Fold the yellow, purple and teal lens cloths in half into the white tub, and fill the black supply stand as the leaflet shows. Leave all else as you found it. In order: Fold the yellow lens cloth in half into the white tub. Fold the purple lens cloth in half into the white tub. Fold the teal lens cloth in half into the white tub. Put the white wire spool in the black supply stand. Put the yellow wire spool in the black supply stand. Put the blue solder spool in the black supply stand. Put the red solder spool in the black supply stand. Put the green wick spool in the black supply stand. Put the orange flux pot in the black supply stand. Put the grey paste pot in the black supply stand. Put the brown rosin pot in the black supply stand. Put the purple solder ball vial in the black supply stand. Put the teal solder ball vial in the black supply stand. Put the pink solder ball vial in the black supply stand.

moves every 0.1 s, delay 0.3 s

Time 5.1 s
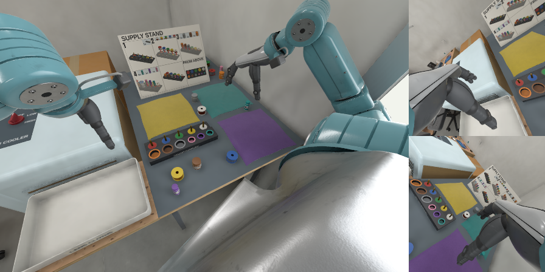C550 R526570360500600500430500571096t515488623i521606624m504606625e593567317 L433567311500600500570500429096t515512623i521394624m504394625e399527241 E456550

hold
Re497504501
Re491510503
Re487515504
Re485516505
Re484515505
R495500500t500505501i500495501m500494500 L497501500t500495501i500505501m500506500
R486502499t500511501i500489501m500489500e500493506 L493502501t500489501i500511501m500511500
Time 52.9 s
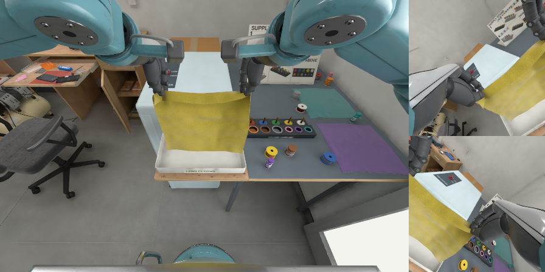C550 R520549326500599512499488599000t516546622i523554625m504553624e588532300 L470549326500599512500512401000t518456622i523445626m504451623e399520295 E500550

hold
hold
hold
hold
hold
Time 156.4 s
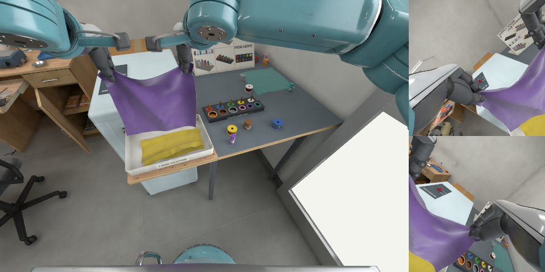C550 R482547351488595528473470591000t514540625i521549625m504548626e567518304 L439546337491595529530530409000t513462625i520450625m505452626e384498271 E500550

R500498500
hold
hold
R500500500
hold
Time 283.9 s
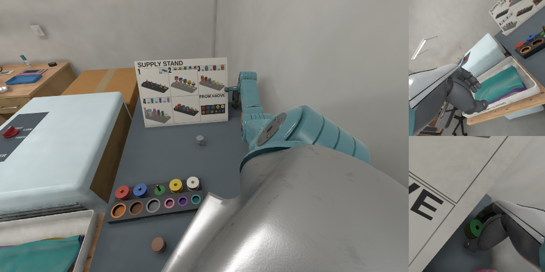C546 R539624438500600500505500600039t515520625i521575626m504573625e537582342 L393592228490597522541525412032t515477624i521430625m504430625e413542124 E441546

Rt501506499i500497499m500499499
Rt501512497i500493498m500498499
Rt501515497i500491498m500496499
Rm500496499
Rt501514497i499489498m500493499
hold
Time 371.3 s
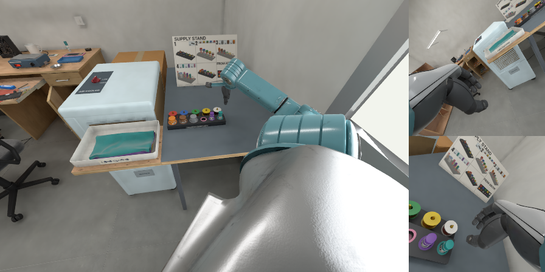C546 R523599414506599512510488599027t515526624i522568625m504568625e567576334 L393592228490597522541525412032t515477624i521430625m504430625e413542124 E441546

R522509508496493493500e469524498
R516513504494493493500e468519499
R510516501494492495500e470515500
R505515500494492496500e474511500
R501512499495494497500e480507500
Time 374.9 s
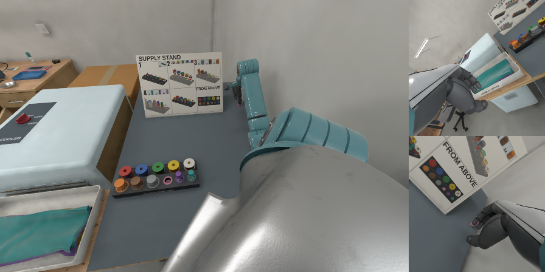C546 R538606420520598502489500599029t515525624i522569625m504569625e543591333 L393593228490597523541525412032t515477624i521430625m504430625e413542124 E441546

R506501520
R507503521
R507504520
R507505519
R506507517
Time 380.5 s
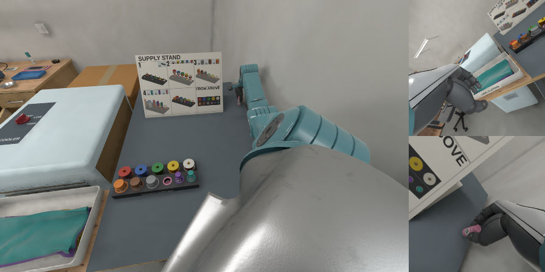C546 R544615439520598502489500599013t515533624i522562625m504559625e542579344 L393592228490597522541525412032t515477624i521430625m504430625e413542124 E441546

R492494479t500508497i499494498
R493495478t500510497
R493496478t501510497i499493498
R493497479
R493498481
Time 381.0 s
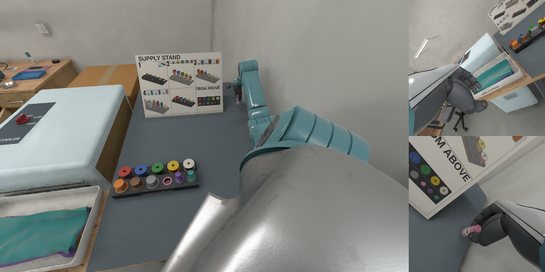C546 R540610429520598503489500599013t515533624i521562625m504559625e543587338 L393592228490597522541525412032t515477624i521430625m504430625e413542124 E441546

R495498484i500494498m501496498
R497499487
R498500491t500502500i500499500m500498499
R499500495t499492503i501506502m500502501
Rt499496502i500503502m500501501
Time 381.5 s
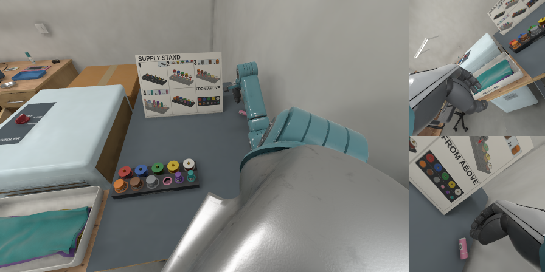C546 R537609419520598502489500599000t516542622i521556623m505556624e544592332 L393592228490597522541525412032t515477624i521430625m504430625e413542124 E441546

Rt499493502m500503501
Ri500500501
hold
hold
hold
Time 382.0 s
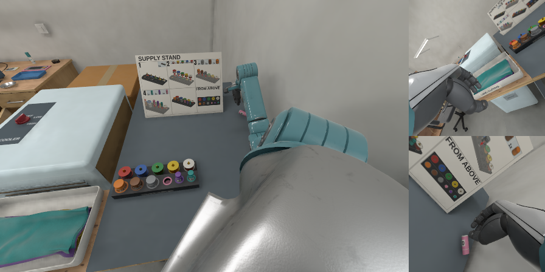C546 R537609419520598502489500599009t515535624i521559626m504559625e544593331 L393592228490597522541525412032t515477624i521430625m504430625e413542124 E441546

R501500500500503500500t500499500i500501499m500501500
R502500500501506500500t500493500i500507499m500507500
R502501500501509501500t500489500i500511500m500511500
R503501499501511501500
R504501499501513500500
R504501500501513500500
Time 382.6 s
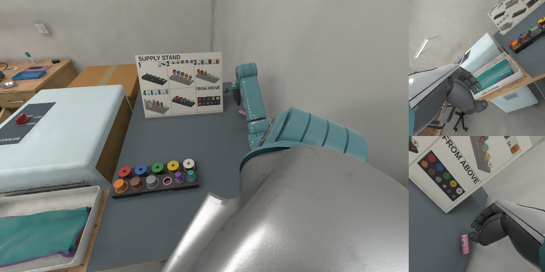C546 R538609419519598501497499600020t515529624i521565625m504565625e543593331 L393592228490597522541525412032t515477624i521430625m504430625e413542124 E441546

R504501500502513501500
R505502500502513501500
R505504500501513500500
R505505500501513500500
R506506500501512501500
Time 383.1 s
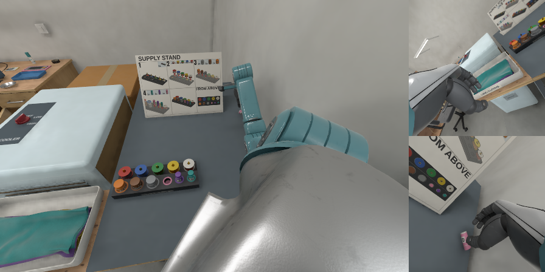C546 R540610418518598500520497598031t515524624i521570625m504570625e539594331 L393592228490597522541525412032t515477624i521430625m504430625e413542124 E441546

R508507501501512501500
R510511501501511500500
R510515501501508500500
R508516501501504500500
R506514501
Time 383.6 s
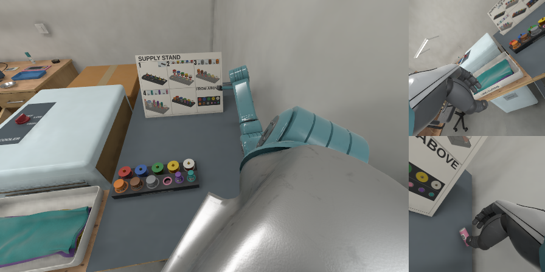C546 R543613419516599497540496591031t515524624i521570625m504570625e536594331 L393592228490597522541525412032t515477624i521430625m504430625e413542124 E441546

R503511501
R502508501
hold
hold
hold
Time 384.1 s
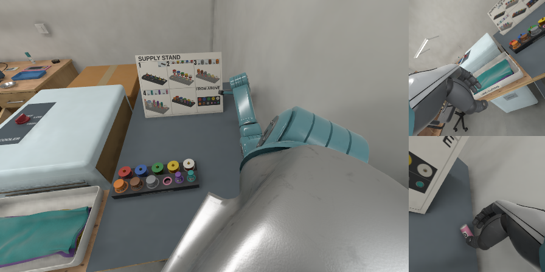C546 R546620419516599497545495589031t515524624i521570625m504570625e537596330 L393592228490597522541525412032t515477624i521430625m504430625e413542124 E441546

R500502500
R500505500
R500507500
R500506500
R500506500
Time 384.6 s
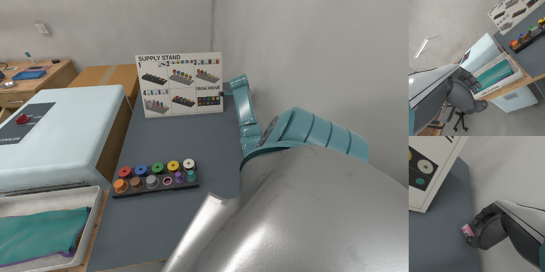C546 R547621419516599497545495589031t515524624i521570625m504570625e537596329 L393592228490597522541525412032t515477624i521430625m504430625e413542124 E441546

R500507499
R501507499
R501506500
R500504500
R500504500
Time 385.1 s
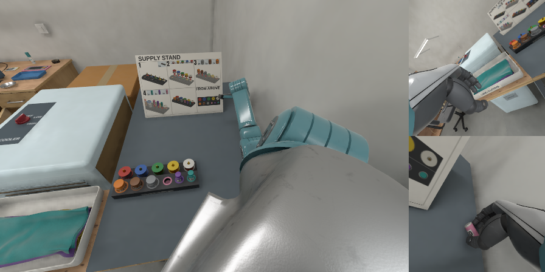C546 R547625419516599497545495589031t515524624i521570625m504570625e537597328 L393592228490597522541525412032t515477624i521430625m504430625e413542124 E441546

hold
Rt501499500
hold
Rt502500501
Rt501502501i500497500m500498500
R500503500498500501500t501507500i500491500m500492500
R500502500496500501500t501512500i500489500m500489500
Rt501504499i500498499m500499500
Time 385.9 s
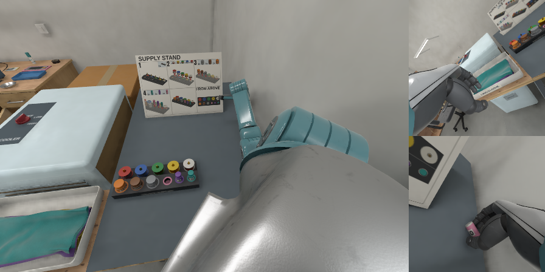C546 R547625419516599498545495589031t514523624i521570625m504570625e537597329 L393593228490597523541525412032t515477624i521430625m504430625e413542124 E441546

Rt501508498i500496498m500500499
Rt501510497i500494498m500500499
Rt501511497i500492498
Ri500491498
Rt501509498i499490497m500497499
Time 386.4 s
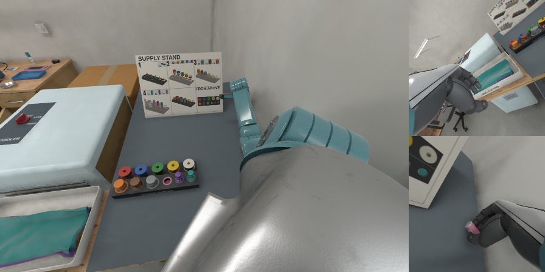C546 R547625419515599494545498589017t515532623i521564625m504564624e537596330 L393592228490597522541525412032t515477624i521430625m504430625e413542124 E441546

Rm500496499
hold
Rt501510497
hold
hold
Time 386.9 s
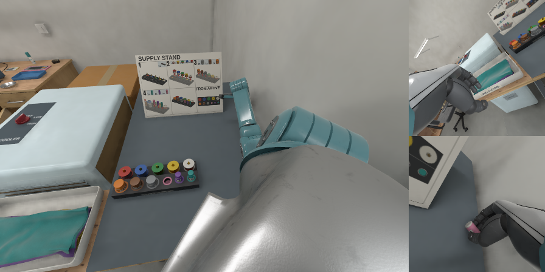C546 R547625419515599495545498589016t515532624i521563625m504563625e537596330 L393592228490597522541525412032t515477624i521430625m504430625e413542124 E441546

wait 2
R500500500
R500499500
R499497500
R499495500t501507498i500493498
R498495499
R496495498m500498499
